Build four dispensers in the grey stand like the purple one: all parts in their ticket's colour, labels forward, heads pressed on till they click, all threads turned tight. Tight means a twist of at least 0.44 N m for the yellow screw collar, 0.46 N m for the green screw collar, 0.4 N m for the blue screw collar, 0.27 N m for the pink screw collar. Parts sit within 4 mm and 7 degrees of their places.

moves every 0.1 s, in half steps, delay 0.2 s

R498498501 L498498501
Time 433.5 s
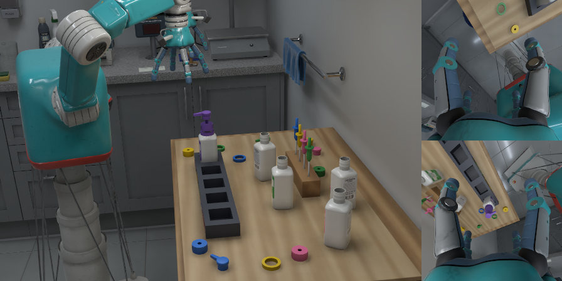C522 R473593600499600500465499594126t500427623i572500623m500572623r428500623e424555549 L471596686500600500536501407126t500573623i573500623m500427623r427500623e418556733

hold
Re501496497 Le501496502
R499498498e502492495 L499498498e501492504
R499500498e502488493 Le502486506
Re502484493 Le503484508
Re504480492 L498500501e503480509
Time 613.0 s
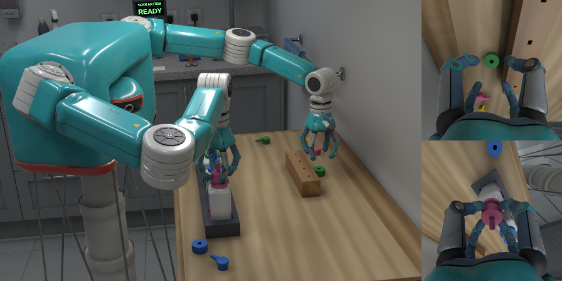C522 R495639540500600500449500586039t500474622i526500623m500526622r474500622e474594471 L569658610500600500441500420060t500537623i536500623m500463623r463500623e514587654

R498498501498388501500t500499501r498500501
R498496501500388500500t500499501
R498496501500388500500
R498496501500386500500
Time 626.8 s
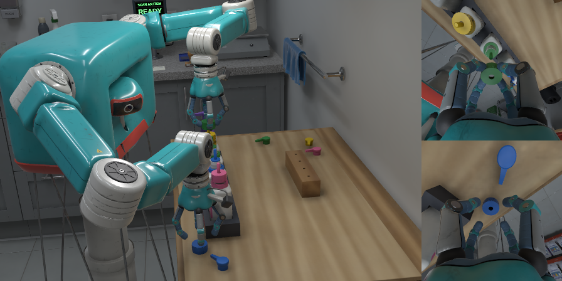C522 R483664516500600500401500487054t500466623i533500623m500534623r466500623e453602451 L491620580500600501599500514029t500521622i522500622m500478622r479500622e515563648

L499506504
L501516508e499506504
L504528511501500497500e500506506
L507534512e501514508
L503536509501498497500e502522506
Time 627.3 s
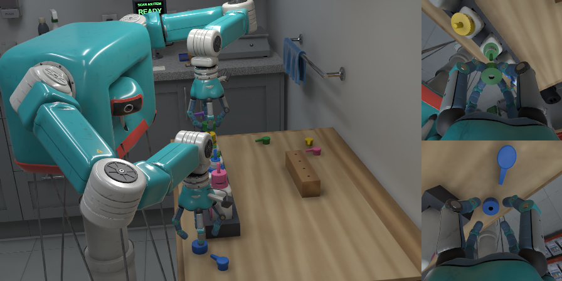C522 R483664516500600500401500487054t500466623i533500623m500534623r466500623e453602451 L491623581500600501599500514029t500521622i522500622m500478622r479500622e515564649

L503532508
L499524504
L498514501
L498506501
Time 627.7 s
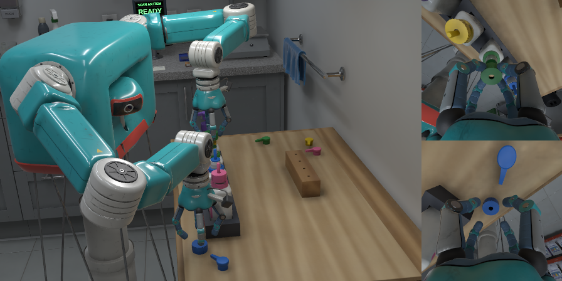C522 R483664516500600500401500487054t500466623i533500623m500534623r466500623e453601451 L492631583502600501599498515029t500521622i522500622m500478622r479500622e515568650

Lt500484492m500521490r521499490
hold
hold
L497502499
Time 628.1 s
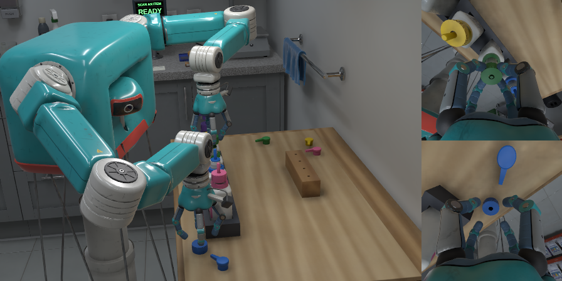C522 R483664516500600500401500487054t500466623i533500623m500534623r466500623e453602451 L492632583502600501599498515029t500521622i522500622m500478622r479500622e515569650

L498512501
L498518501
L498516501
L500512500500514500500
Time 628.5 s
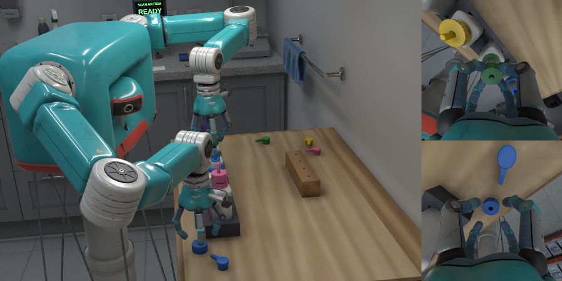C522 R483664516500600500401500487054t500466623i533500623m500534623r466500623e453602451 L492635583502600502599498515029t500521622i522500622m500478622r479500622e516571649

L498506501502536499500
L498502501502560499500
R498498501 L498502501502582499500
L498500501503594501500
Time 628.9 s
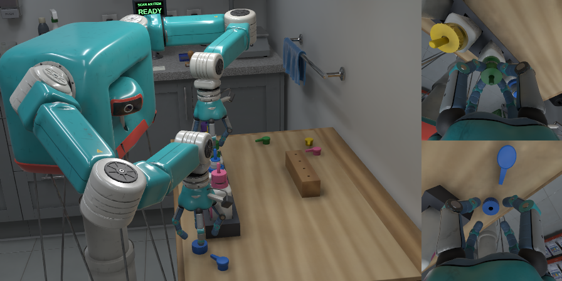C522 R483664516500600500401500487054t500466623i533500623m500534623r466500623e453602451 L492637583502600502600498491029t500521622i522500622m500478622r479500622e516572649

L498500501503596501500
L498500501503596501500
L499500503503598501500
L499500503503598501500
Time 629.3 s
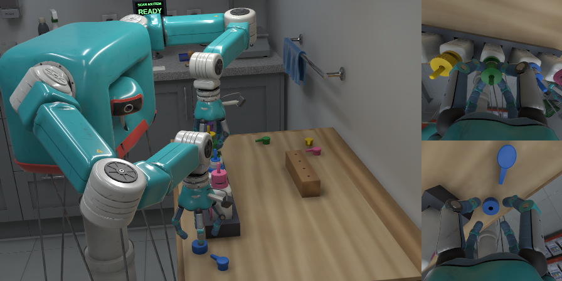C522 R483664516500600500401500487054t500466623i533500623m500534623r466500623e453602451 L492637582502600501571499430029t500521622i522500622m500478622r479500622e516571649

L499500503503596501500
L499502503503596501500
L499500503503598501500
L499500503503598501500
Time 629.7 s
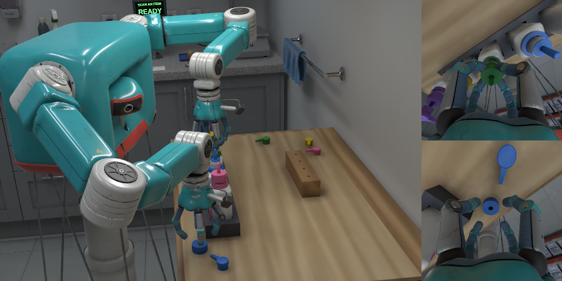C522 R483664516500600500401500487054t500466623i533500623m500534623r466500623e453602451 L492637583502600501508501400029t500521622i522500622m500478622r479500622e516571649

L501500502502582499500
L501500502502558499500
L499500503502540499500i478499489r522499489
L499500503502532499500i478499489r521499490
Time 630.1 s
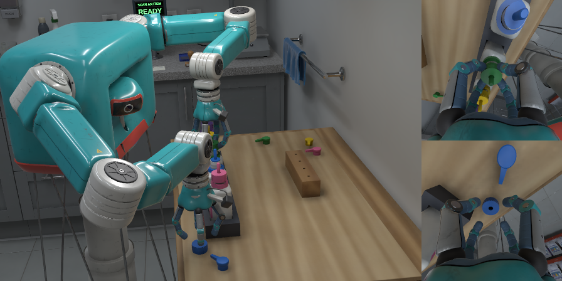C522 R483664516500600500401500487054t500466623i533500623m500534623r466500623e453602451 L492637583502600501455502411029t500521622i522500622m500478622r479500622e516570649

L501500502502532499500i478499489r521499490
L500500500502532499500i478499489r521499490
L500500500502534499500i478499489r521499489
L499500503503554501500i478499489r521499489
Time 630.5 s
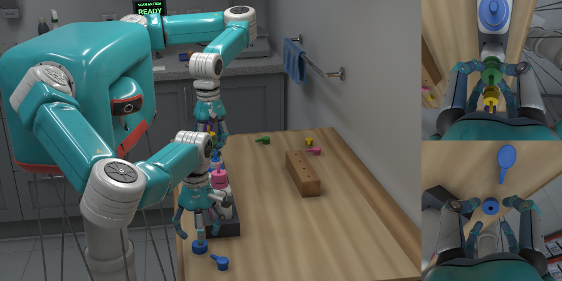C522 R483664516500600500401500487054t500466623i533500623m500534623r466500623e453602451 L492637583502600501433502426029t500521622i522500622m500478622r479500622e516570649

L499500503503578501500i478499489r521499490
L501500502503592501500i478499489r521499490
L501500502502596499500i478499489r521499490
L501500502504598499500i478498489r522498489
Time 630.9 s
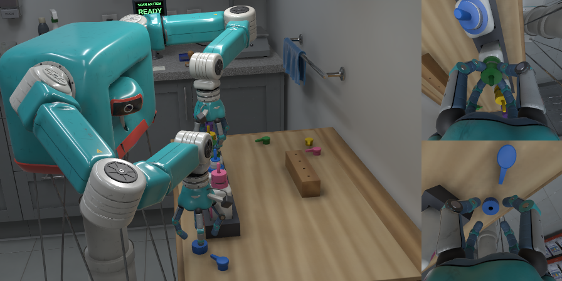C522 R483664516500600500401500487054t500466623i533500623m500534623r466500623e453602451 L492637583502600501408502461029t500521622i522500622m500478622r479500622e516569649

L499500503504598501500i478498489r522498489
L498500501503596501500i478498489r521498489
L500500500503596501500i478498489r521498489
L501500502502598499500i478498489r521498489
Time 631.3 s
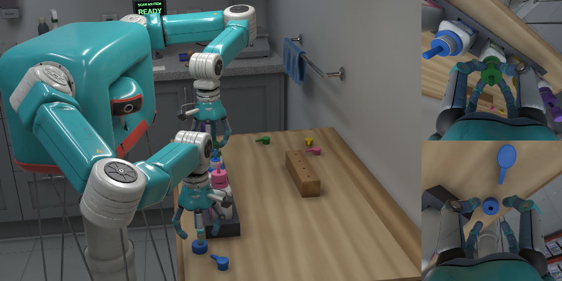C522 R483664516500600500401500487054t500466623i533500623m500534623r466500623e453602451 L492637583502600502405501530029t500521622i522500622m500478622r479500622e516569649

L498500501502598499500i478498489r521498489
L498500501503598501500i478498489r521498489
L498500501503596501500i478498489r522498489
L498500501502596499500i478498489r521498489
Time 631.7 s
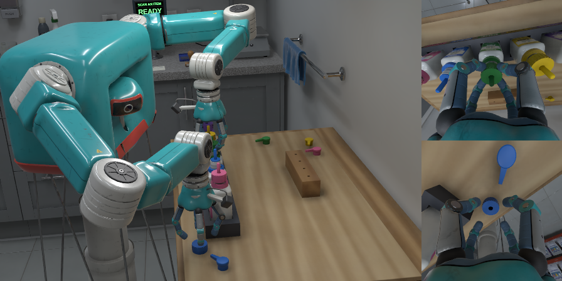C522 R483664516500600500401500487054t500466623i533500623m500534623r466500623e453602451 L492637583502600501447500585029t500521622i522500622m500478622r479500622e515568649

L498500501502572499500i478498489r522498489
L498500501502536499500i478498489r522498489
Li478498489r522498489
Li478498489r522498489
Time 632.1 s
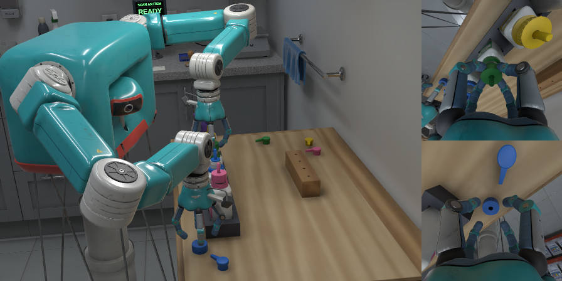C522 R483664516500600500401500487054t500466623i533500623m500534623r466500623e453602451 L492637583502600501502499600029t500521622i522500622m500478622r479500622e515568648

L498498501i478498489r522498489
Li478498489r522498489
Li478498489r522498489
Li478498489r522498489
Li478498489r522498489
Lt500491496i487499495m500513495r513499495
L498500501500502500500t500499500i499500500m500501500r501500500
L498500501500504500500t500501500i501500500m500499500r499500500
Lt500502500i502500500m500497500r498500500
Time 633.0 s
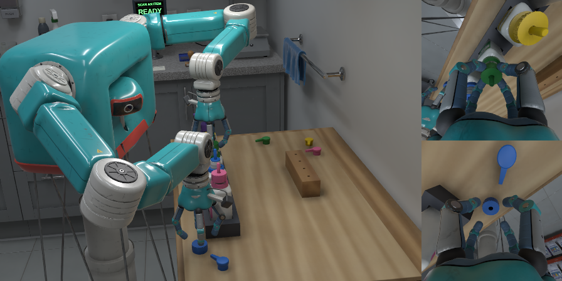C522 R483664516500600500401500487054t500466623i533500623m500534623r466500623e453602451 L492637583502600502504498600030t500522622i522500622m500478622r478500623e515568648

L499500503500488500500t500503500i503500500m500497500r497500500
L498500501499462498500t500503500i503500500m500497500
L500498500499434498500
L498498501497406499500i501500500r498500500
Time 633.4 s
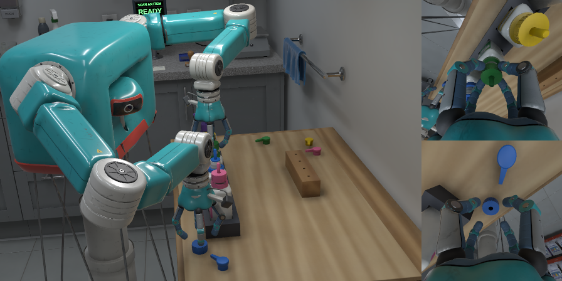C522 R483664516500600500401500487054t500466623i533500623m500534623r466500623e453602451 L492637583503600502487499599038t500525623i525500622m500474623r475500623e516568648

L498498501497388499500t500502500i501500500m500499500r498500500
L498496501497382499500i502500501m500499500r497500500
L500496500497382499500t500502500m500498500
L498498501497382499500
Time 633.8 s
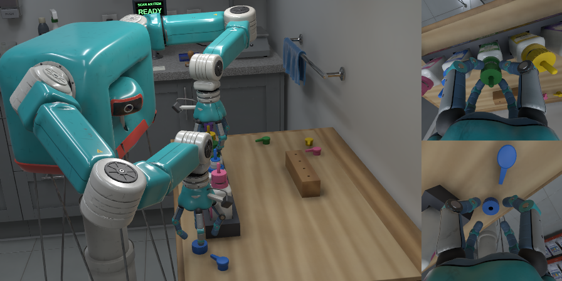C522 R483664516500600500401500487054t500466623i533500623m500534623r466500623e453602451 L492637583502600502426500567041t500527623i527500622m500473623r473500623e516570649

L498498501497380497500
L498498501497380497500i501500500e500502500
L498498501497382499500
L500498500497382499500
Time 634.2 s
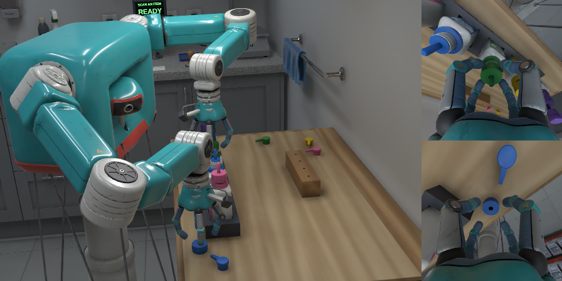C522 R483664516500600500401500487054t500466623i533500623m500534623r466500623e453601451 L492637583502600502401503485043t500528623i528500623m500471623r471500623e516571649

L498498501497382499500
L498496501497382497500
L497496499497382497500
L497498499497380499500
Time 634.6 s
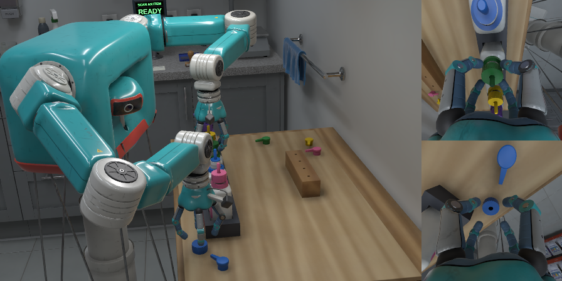C522 R483664516500600500401500487054t500466623i533500623m500534623r466500623e453601451 L493637583503600502457503410043t500528623i529500623m500471623r471500623e516573649

L498498501497380499500e499506498
L499498503497382499500
L498498501497382499500
L498498501497382499500
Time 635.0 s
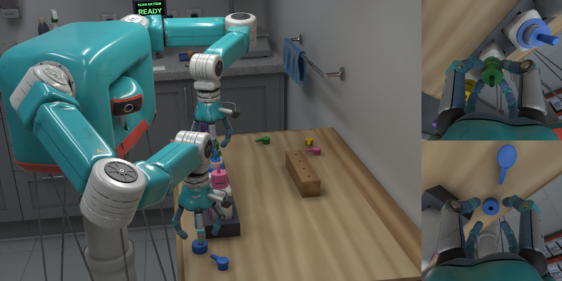C522 R483664516500600500401500487054t500466623i533500623m500534623r466500623e453601451 L492637583502600502532501405043t500528623i529500623m500471623r471500623e516575650

L498498501497382499500
L498498501497382497500
L500496500499380496500e500506500
L500496500497380499500
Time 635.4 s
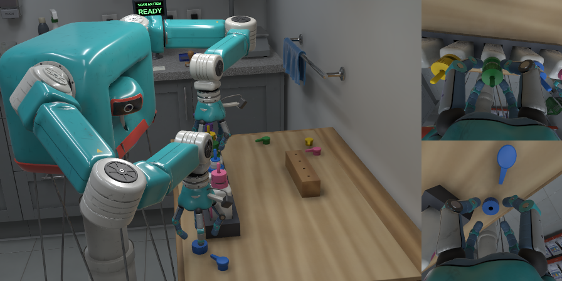C522 R483664516500600500401500487054t500466623i533500623m500534623r466500623e453601451 L492637583502600501593498464043t500528623i529500623m500471623r471500623e515578650

L497498499497382499500t500496500i495500500m500504500r505500500
L496500501497382499500
L498498501497404499500e500506500
L498498501498448501500t500496500i496500500m500504500r504500500
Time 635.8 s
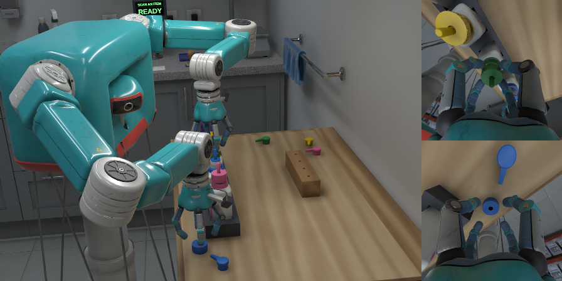C522 R483664516500600500401500487054t500466623i533500623m500534623r466500623e453601451 L492637583502600502583497556037t500525623i525500623m500474623r475500623e515580650

L498496501500484500500t500501500i499500500m500500501r501500500
Lt500497499i493500498m500506498r507500498
Lt500491496i485500493m500514494r516500493
L499498498500514500500t500485493i477500488m500523489r524500488
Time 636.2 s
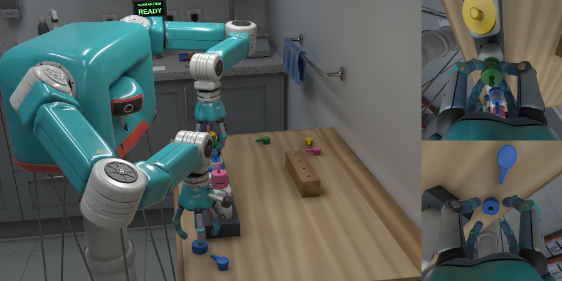C522 R483664516500600500401500487054t500466623i533500623m500534623r466500623e453602451 L492637583502600502574497567035t500524622i523500623m500476623r476500623e515580650

L499498498500538500500t500486493i477500488m500521489r523500488
L498498501502568499500
L498498501503596501500t500487494m500520490
L498496501503612501500
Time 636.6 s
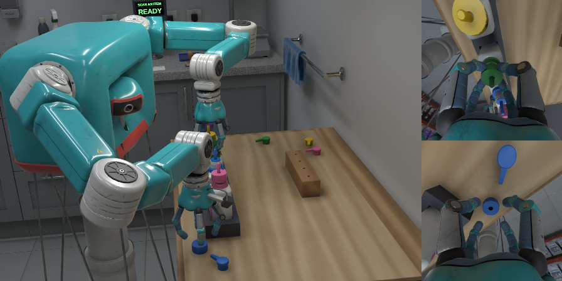C522 R483664516500600500401500487054t500466623i533500623m500534623r466500623e453602451 L492637583503600502589497545030t500521621i521500622m500478622r479500622e515579650

L498496501503616501500
L498498501503618501500
L498498501503618501500
L499498503503620501500
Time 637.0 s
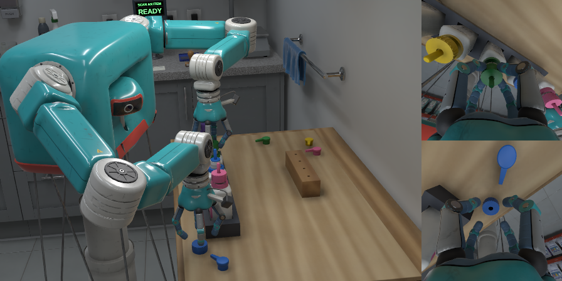C522 R483664516500600500401500487054t500466623i533500623m500534623r466500623e453602451 L492637583502600501588499453030t500521621i521500622m500478622r479500622e515577650

L499498503503620501500e500484500
L498498501503618501500
L500498500504618501500
L498498501504620501500
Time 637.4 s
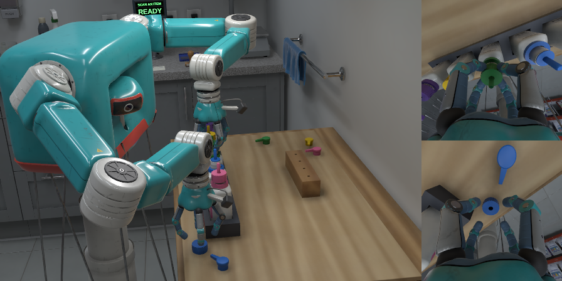C522 R483664516500600500401500487054t500466623i533500623m500534623r466500623e453601451 L492638583502600501531500405030t500521621i521500622m500478622r479500622e516575650

L498498501503620501500
L499498503503618501500
L499498503503618501500
L500498500503618501500
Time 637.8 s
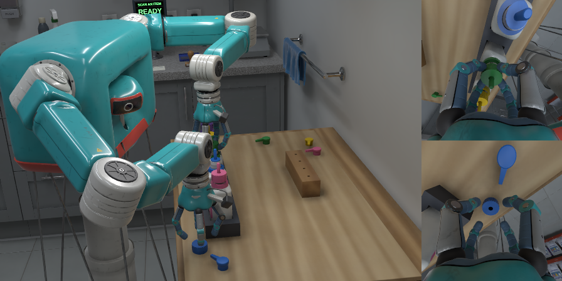C522 R483664516500600500401500487054t500466623i533500623m500534623r466500623e453601451 L492638583502600501447502415030t500521621i521500622m500478622r479500622e516573649

L500498500503620501500
L500496500502620499500
L498496501502618499500
L498498501504618501500
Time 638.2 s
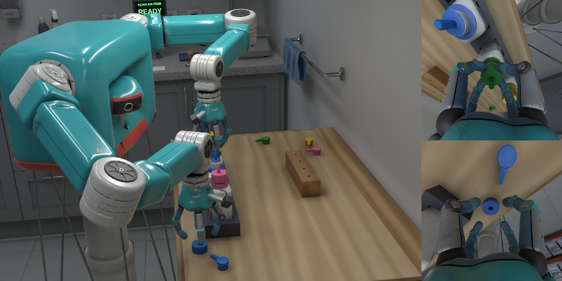C522 R483664516500600500401500487054t500466623i533500623m500534623r466500623e453601451 L492638583502600501401502487030t500521621i521500622m500478622r479500622e516572649

L498498501504620501500
L500498500503620501500
L500498500503618501500
L500498500502618499500t500493497i487500495m500512495r513500495
